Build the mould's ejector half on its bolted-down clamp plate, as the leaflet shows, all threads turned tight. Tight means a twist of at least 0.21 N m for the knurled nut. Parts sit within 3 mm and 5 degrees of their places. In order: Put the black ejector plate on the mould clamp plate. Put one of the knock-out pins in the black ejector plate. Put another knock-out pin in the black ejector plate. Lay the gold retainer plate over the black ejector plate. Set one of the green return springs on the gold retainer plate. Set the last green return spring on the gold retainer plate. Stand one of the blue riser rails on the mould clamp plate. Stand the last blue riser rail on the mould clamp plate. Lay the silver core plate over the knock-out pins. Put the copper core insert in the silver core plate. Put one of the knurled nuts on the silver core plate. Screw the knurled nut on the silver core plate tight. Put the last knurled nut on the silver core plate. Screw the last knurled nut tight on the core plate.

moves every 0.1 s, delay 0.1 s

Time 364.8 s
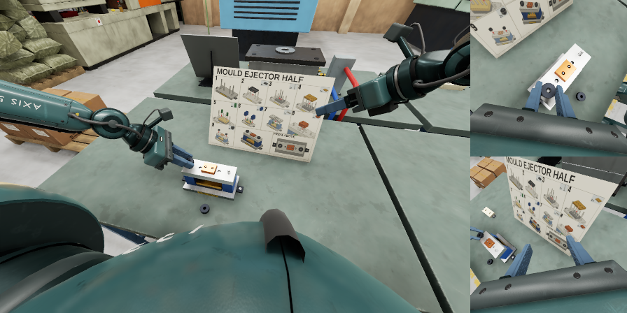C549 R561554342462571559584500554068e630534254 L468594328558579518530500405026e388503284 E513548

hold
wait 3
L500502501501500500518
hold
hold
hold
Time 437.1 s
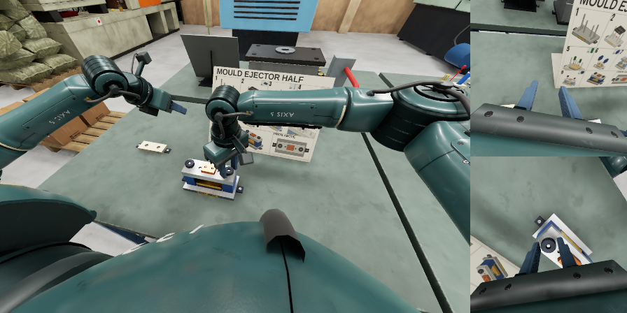C549 R497595321502600501443502418034e569534300 L454571367533571563589500454042e382555286 E513548

R500500500500489500500
hold
hold
R500500500500523500483
R500500500500547500500
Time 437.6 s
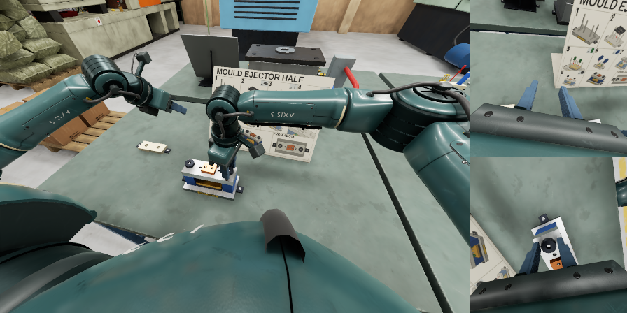C549 R498595321502600501454502411033e569534300 L454571367533571563589500454042e382555286 E513548

R500500500501554500500
R500500500501554500500
R500500500501554500500
R500500500500555499500
R500500500500555499500
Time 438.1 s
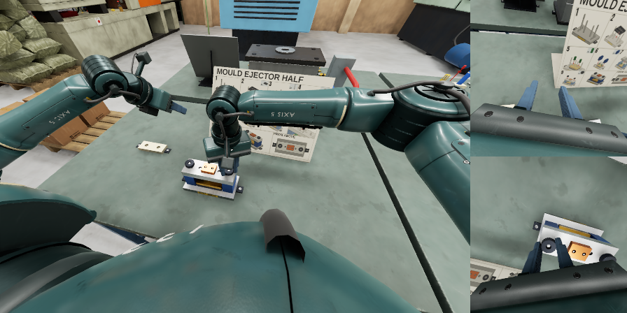C549 R497595321502600501400502493027e569534300 L454571367533571563589500454042e382555286 E513548

R500500500501555499500e498495500
R500500500501555499500
R500500500501554499500
R500500500500555500500
R500500500500555500500
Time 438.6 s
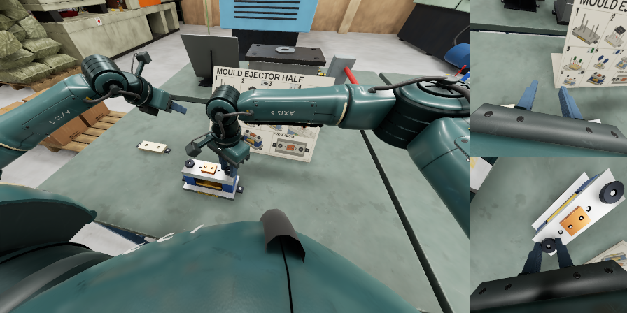C549 R497595321502600501444500583027e568532300 L454571367533571563589500454042e382555286 E513548

R500500500501554500500
R500500500501554500500
R500500500501555499500
R500500500501555499500e497494500
R500500500501555500500
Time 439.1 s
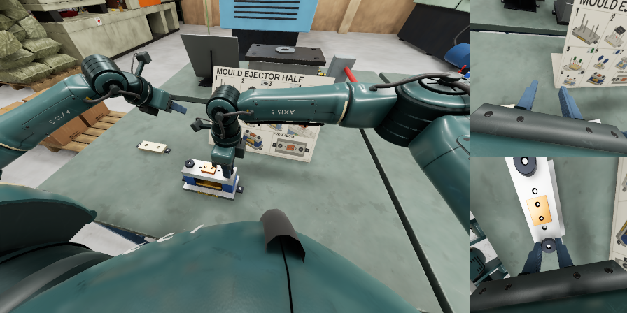C549 R497595321502600501543498590027e568530300 L454571367533571563589500454042e382555286 E513548

R500499500501555500500
R500499499501554499500
R500499499501554499500
R500499499501554499500
R500499499500555499500
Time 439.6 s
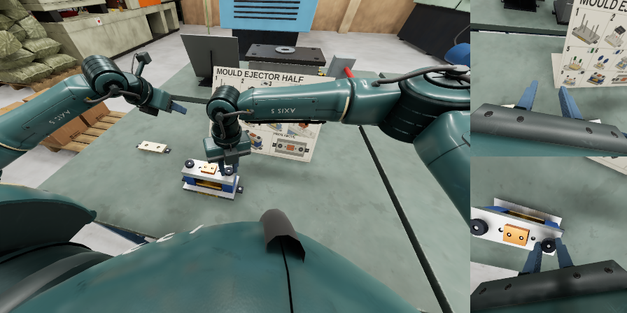C549 R497595321502600502600498508027e568528300 L454571367533571562589500454042e382555286 E513548

R500499499500555499500
R500499499500547499510
R500499499500509499507
R500500500500469499500
R500501501499451500500
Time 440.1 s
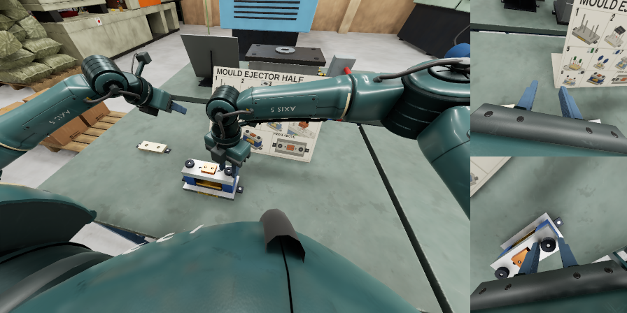C549 R497595321502600502588499453034e568528300 L454571367533571563589500454042e382555286 E513548

R500500501499447500500
R501500500500448500500e501501500
R500500500500448500500
R500500500499447500500
R500500500499447500500
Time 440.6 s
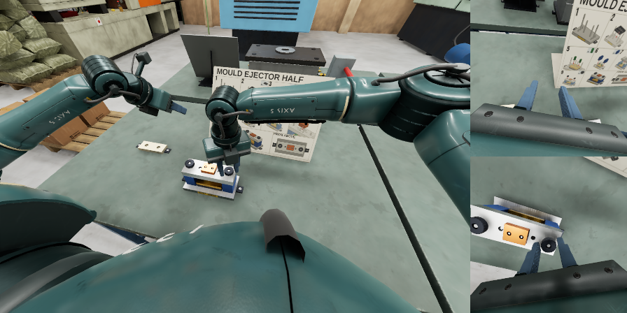C549 R497595321503600502587497549034e568529300 L454571367533571563589500454042e382555286 E513548

R500500500499447501500
R500500500499448501500
R500500500500448500500
R500500500500447500500
R500500500499447500500
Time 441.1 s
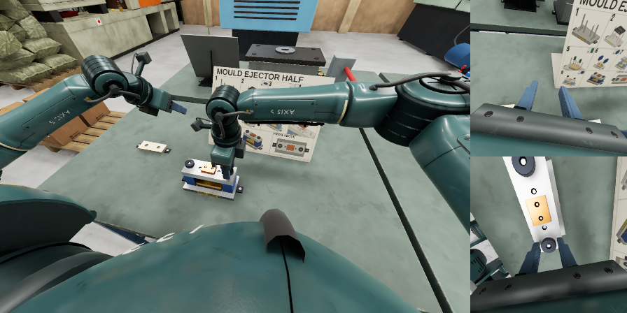C549 R497595321502600502505498600034e568532300 L454571367533571563589500454042e382555286 E513548

R500500500499448500500
R500500500500447500500
R500500500500447501500
R500500500499447500500
R500500500499448500500
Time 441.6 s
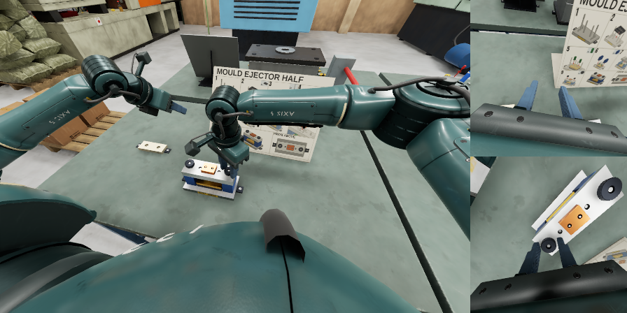C549 R497595321502600502418501558034e569533300 L454571367533571563589500454042e382555286 E513548

R500500500499448500500
R500500500500447500500
R500500500500447500500
R500500500499452500500
R500500500499470500500
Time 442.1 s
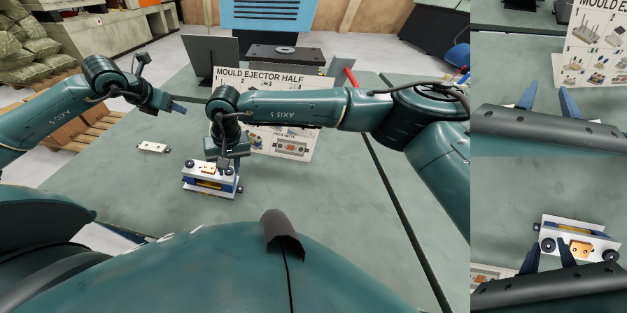C549 R497595321503600502407503463034e569534300 L454571367533571563589500454042e382555286 E513548

R500500500500489500500
hold
hold
R500500500500523500466
R500500500501545500500
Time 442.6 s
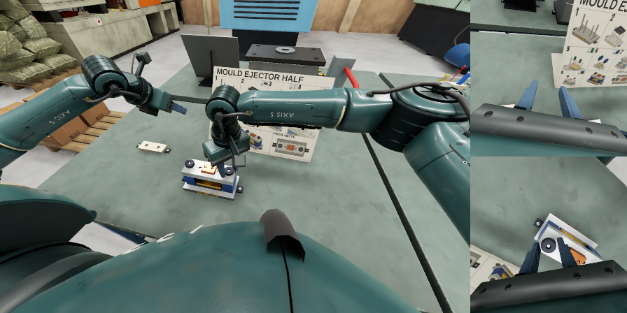C549 R497595321503600501413503451034e569534300 L454571367533571563589500454042e382555286 E513548

R500500500501551500500e499495500
R500500500500552500500
R500500500500552500500
R500500500501552500500
R500500500501552500500
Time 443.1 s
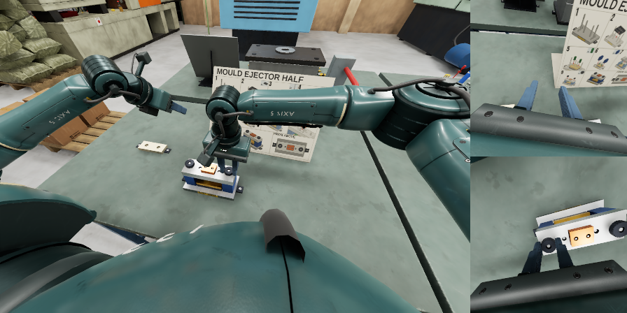C549 R497595321502600501410501544027e569533300 L454571367533571563589500454042e382555286 E513548

R500500500501552500500
R500500500501552500500
R500500500501552500500
R500500500501552500500
R500500500501552500500
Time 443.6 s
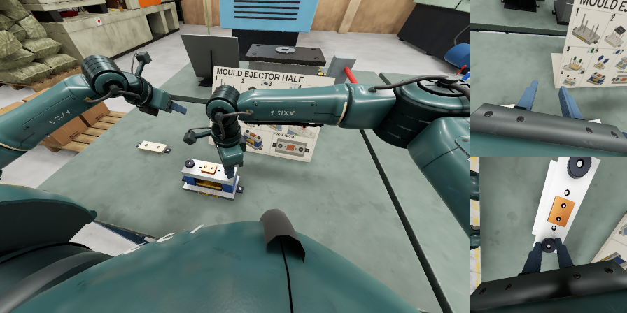C549 R497595321502600501489499599027e568532300 L454571367533571563589500454042e382555286 E513548

R500500500501552500500
R500500500501552499500e500493499
R500499500501551499500
R500499499501551499500
R500499499501552500500
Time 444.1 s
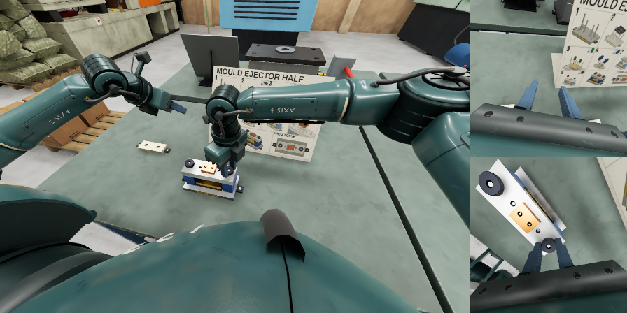C549 R497595321502600501577498564027e568529300 L454571367533571563589500454042e382555286 E513548

R500499499501552500500
R500499499500552499500
R500499499500552499500
R500499499500552499500
R500500500501549499500
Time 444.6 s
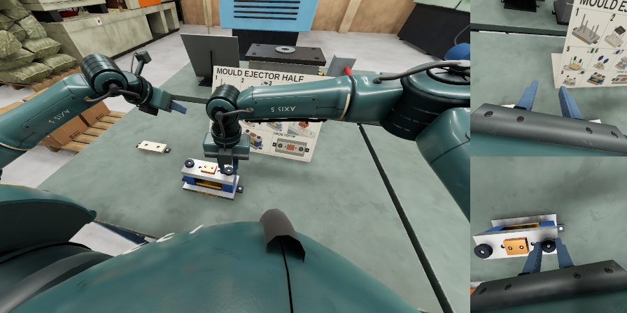C549 R497595321502600501596498471027e568527299 L454571367533571563589500454042e382555286 E513548

R500500501501538500500
R500500500500525500500
R500500500500516500500
R501500500500511499500
R501500500500506500500
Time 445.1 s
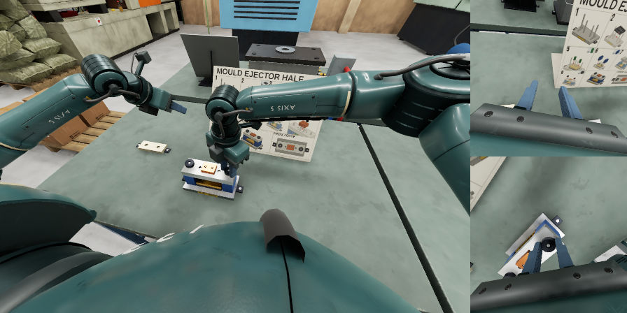C549 R497595321502600502567500426027e567526299 L454571367533571563589500454042e382555286 E513548

R500500500500502500500
hold
hold
R500500500500506500500
R500500500500512500500
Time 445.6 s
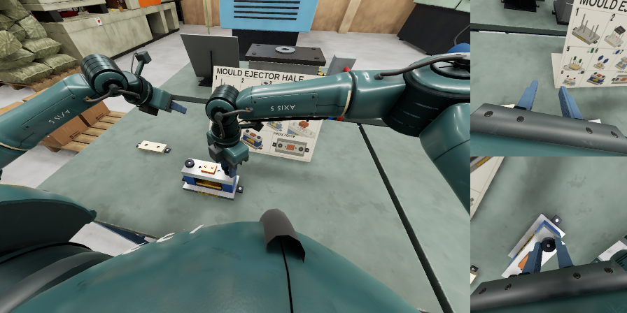C549 R497595321502600502563500422027e567526299 L454571367533571563589500454042e382555286 E513548

R501500500500513500500
R501500500500510500500
R501500500500506499500
hold
hold
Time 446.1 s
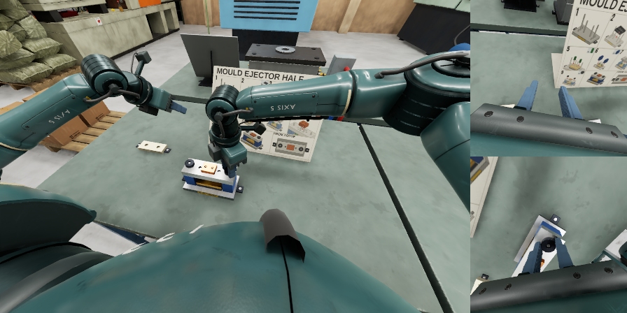C549 R497595321502600502552500415027e567525299 L454571367533571563589500454042e382555286 E513548

R500500500499501500515
hold
R500500500500501500500
hold
hold
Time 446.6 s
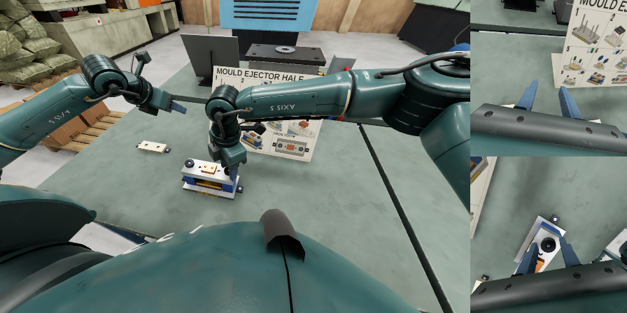C549 R497595321502600502551500414042e567525299 L454571367533571563589500454042e382555286 E513548

hold
R501487499
R505475497
R517472491
R528473484
R534475480
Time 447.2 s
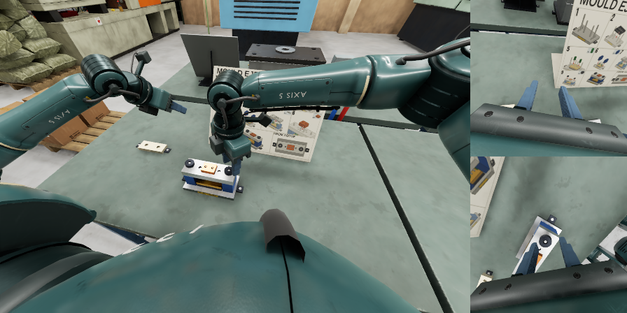C549 R503585318502600502551500414042e576518297 L454571367533571563589500453042e382555286 E513548

R535477479
R529481482
R521487487
R511493493
hold
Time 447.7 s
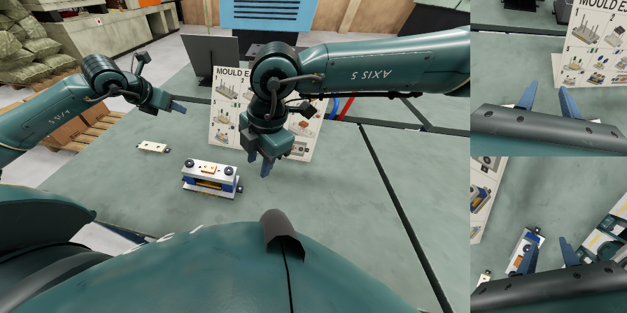C549 R517574309502600502551501414042e590513290 L454571367533571563589500453042e382555286 E513548

hold
hold
hold
hold
hold
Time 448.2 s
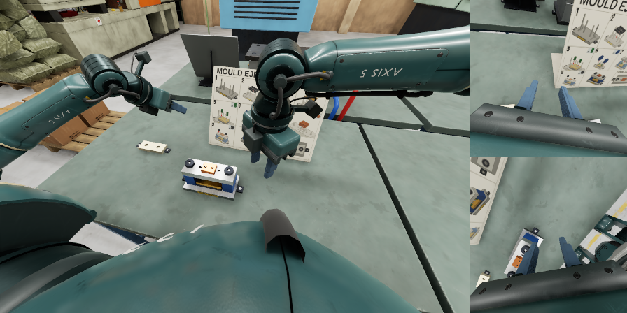C549 R518574309502600501551500414042e590513290 L454571367533571563589500454042e382555286 E513548

hold
hold
hold
hold
hold
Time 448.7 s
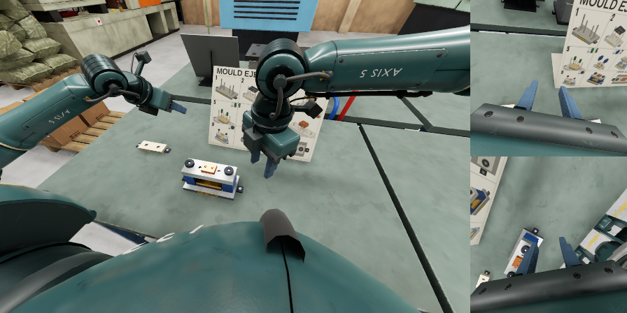C549 R518574309502600501551500414042e590513290 L454571367533571563589500454042e382555286 E513548

done
